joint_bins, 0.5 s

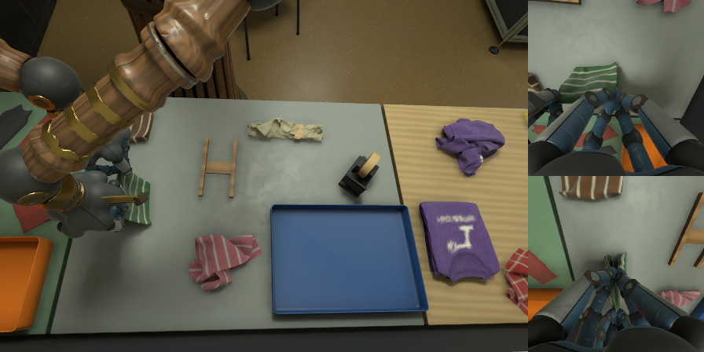R joints 25 90 -122 106 75 -59 39, 599 -47 132, 6 1 -100, 67 74 5, 2, tips 0 -9 181, 7 2 182, 0 12 181, -11 -3 179. L joints 9 85 -116 71 96 -65 -71, 729 -41 131, -4 0 -100, 68 74 -3, 1, tips 0 9 181, 12 2 181, 0 -12 180, -7 -1 183. Torso joints 478. Base. Camera 890 266 800, -37 7 -93, 1 100 7

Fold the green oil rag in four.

131 136 132 136 133 127 126 0 128 128 128 128 128 128 128 128 128 128 128 128 130 137 127 136 134 127 134 0 128 128 128 128 128 128 128 128 128 128 128 128 128 128 128 128
